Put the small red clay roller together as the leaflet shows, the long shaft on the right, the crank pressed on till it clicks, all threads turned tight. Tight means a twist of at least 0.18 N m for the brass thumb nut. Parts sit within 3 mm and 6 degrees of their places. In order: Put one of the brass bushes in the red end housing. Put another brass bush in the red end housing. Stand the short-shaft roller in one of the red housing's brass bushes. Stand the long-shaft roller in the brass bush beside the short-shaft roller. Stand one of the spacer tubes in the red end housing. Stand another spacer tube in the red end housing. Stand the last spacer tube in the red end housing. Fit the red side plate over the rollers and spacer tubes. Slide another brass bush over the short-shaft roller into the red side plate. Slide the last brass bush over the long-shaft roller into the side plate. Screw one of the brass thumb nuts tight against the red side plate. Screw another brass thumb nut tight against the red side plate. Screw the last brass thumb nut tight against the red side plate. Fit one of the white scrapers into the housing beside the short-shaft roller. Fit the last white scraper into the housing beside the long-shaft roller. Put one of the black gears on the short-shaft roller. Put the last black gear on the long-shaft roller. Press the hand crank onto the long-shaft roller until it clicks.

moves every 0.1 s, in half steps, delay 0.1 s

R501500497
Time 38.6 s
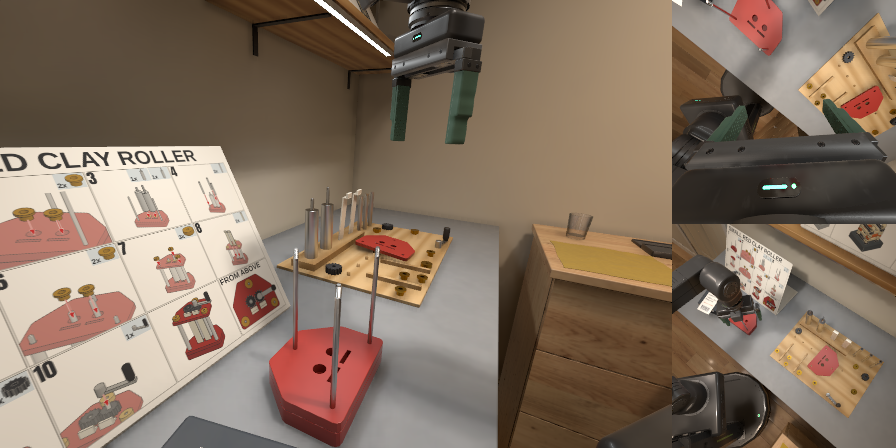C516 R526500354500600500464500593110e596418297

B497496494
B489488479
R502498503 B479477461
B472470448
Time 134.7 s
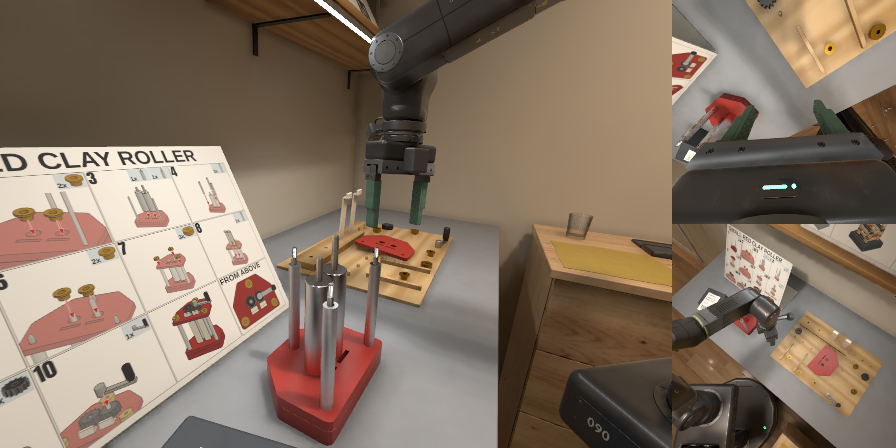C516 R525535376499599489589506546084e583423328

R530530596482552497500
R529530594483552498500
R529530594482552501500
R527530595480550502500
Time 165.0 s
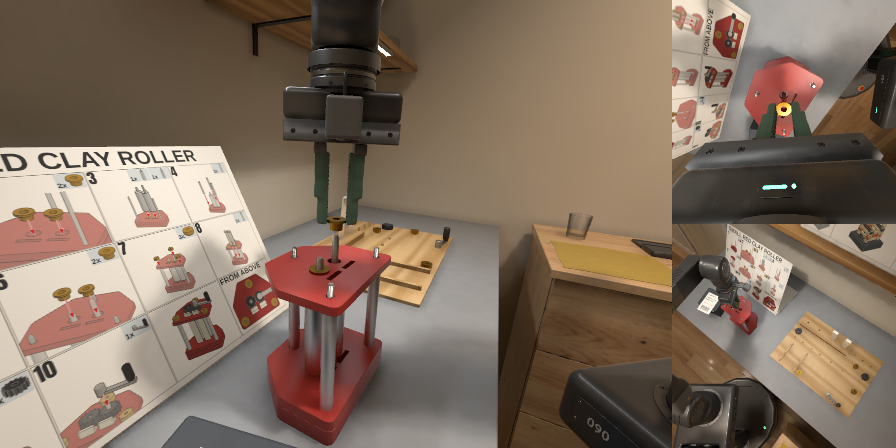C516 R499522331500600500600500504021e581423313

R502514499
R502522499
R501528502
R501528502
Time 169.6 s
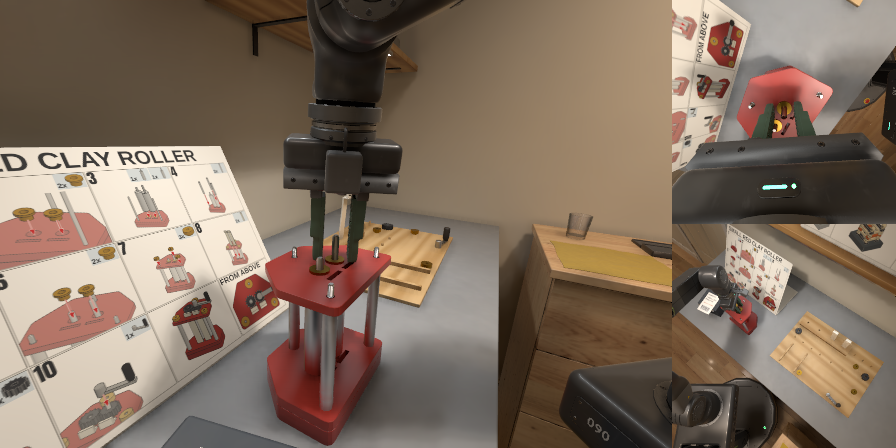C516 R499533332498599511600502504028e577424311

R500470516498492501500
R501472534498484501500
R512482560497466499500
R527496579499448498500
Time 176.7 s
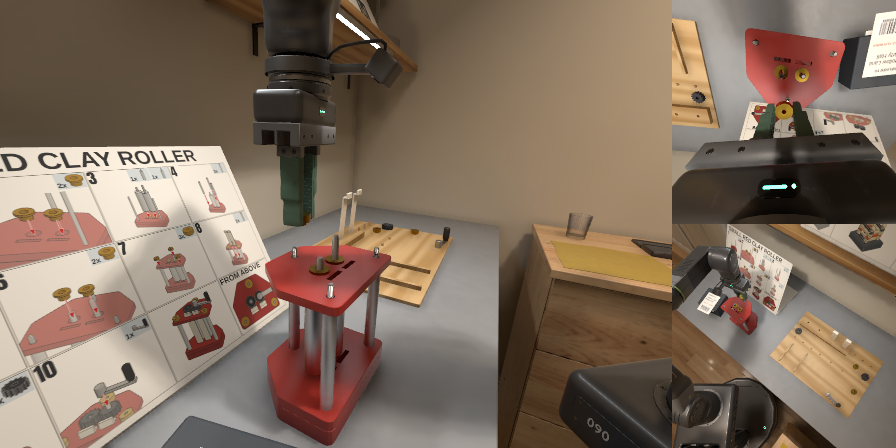C516 R488524334501600500474500404025e570427314

R502518499
hold
hold
hold
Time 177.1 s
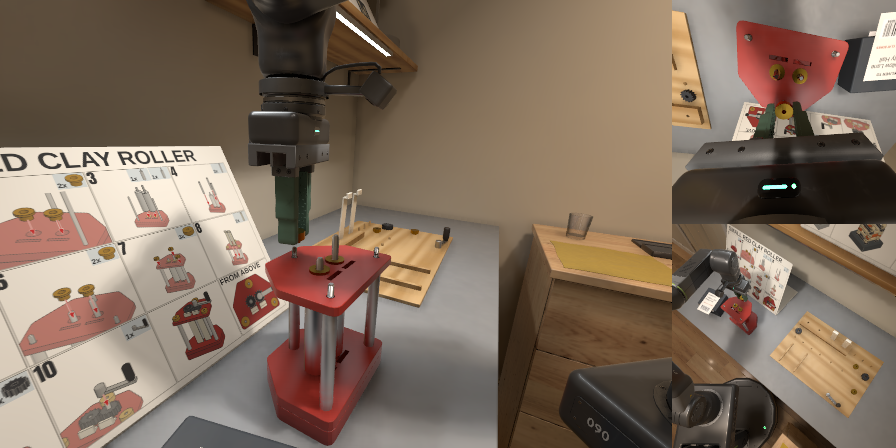C516 R487528333501600500476500403025e568428314

hold
hold
R504498500
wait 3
R503500501
R505502501501500502500
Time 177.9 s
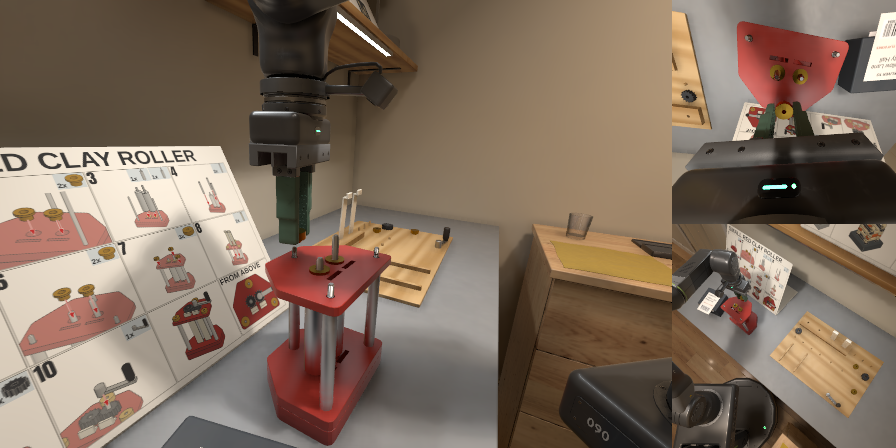C516 R488528333501600500476500403025e568428314

R504506500
R502508499
R502510499
R503510501
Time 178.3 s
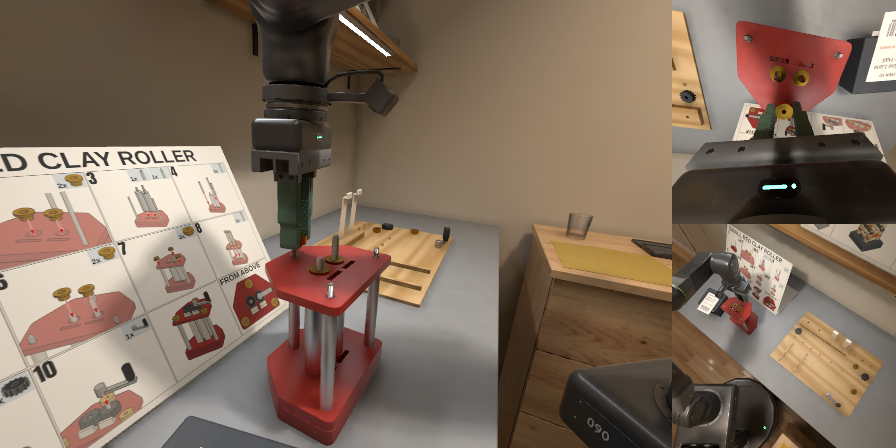C516 R488530333500600500476500403025e568428314

R503510501
R504510500
R504506500
R504502500
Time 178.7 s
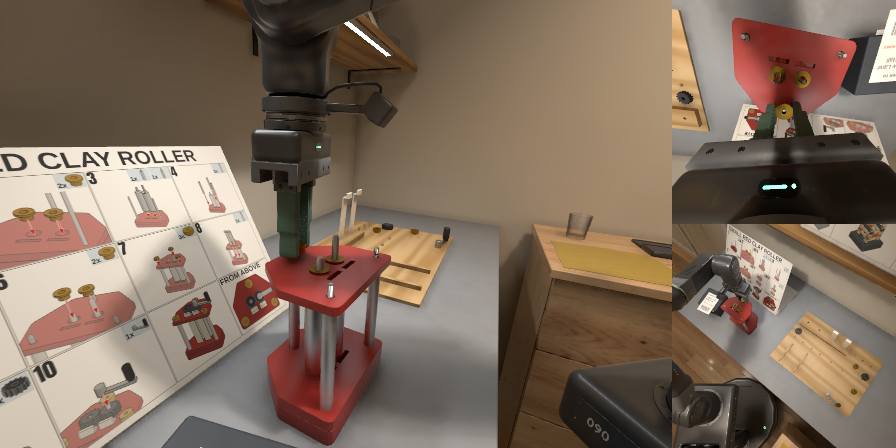C516 R488532333499600500476500403025e567428314

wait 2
R504502500500548500500
R504502500500598500500
R504502500499618498500
R504502500499620498500
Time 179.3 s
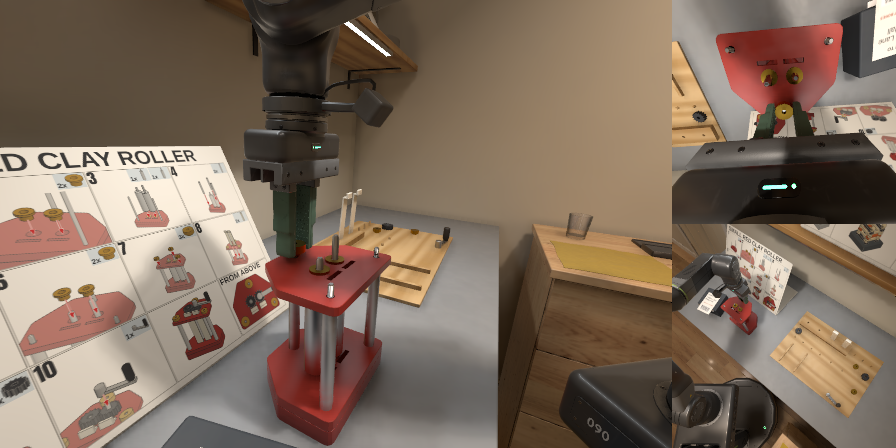C516 R488532333499600500444500417025e567428314

R505502501500620500500
R505502501500620500500
R505502501499620498500
R505502501499620498500
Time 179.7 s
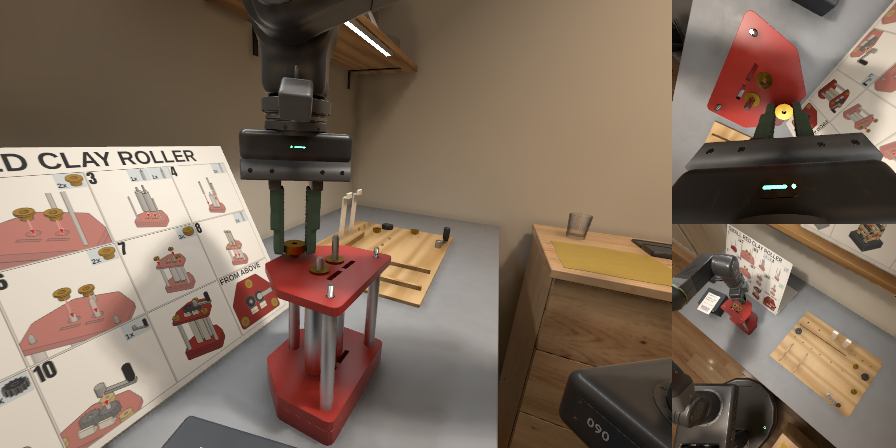C516 R488532333499600500400499490024e567428314

R507502500501622497500
R507502500501622497500
R507502500499620498500
R507502500499620498500
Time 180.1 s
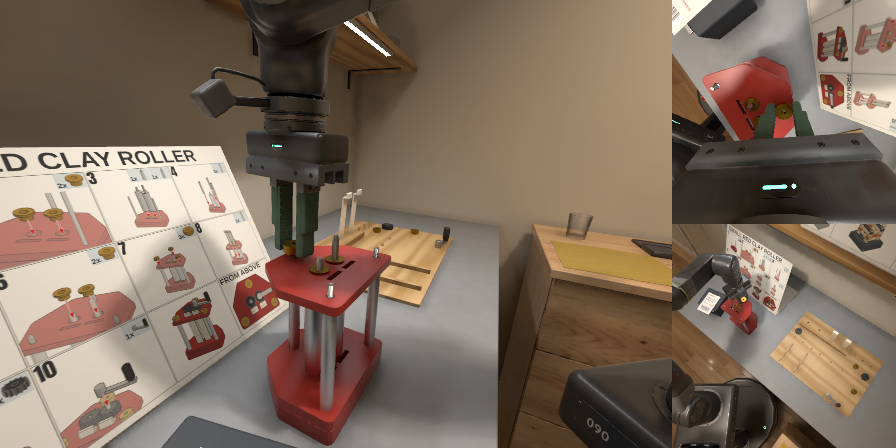C516 R487532333500600500430500571024e567428314

R507502500499620498500
R504502500502620499500
R504502500499620498500
R504502500499620498500
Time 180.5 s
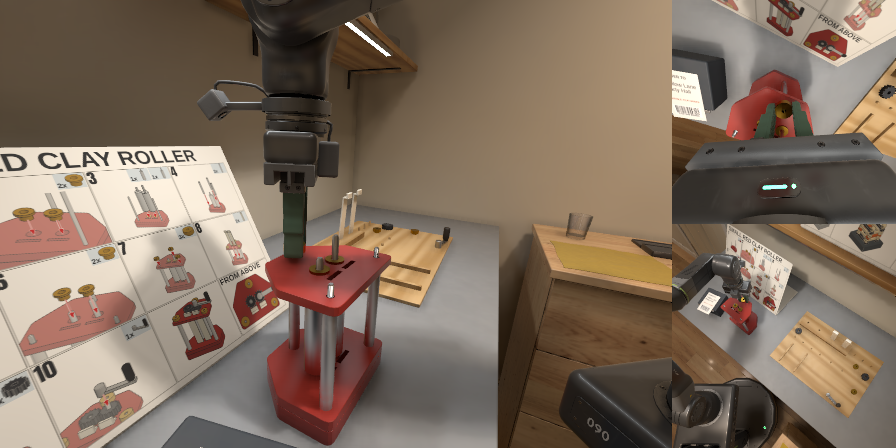C516 R488532333500600500510500599023e567428314

R504500500500620500500
R504500500500620500500
R504500500499620498500
R505500501499620498500
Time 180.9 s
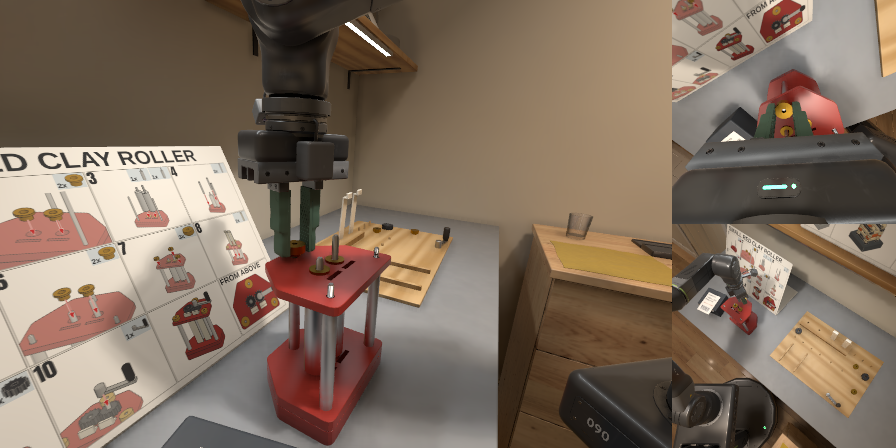C516 R488532333500600500583501555023e567428314

R505500501500620500500
R505500501500620500500
R505500501499620498500
R507500500499620498500
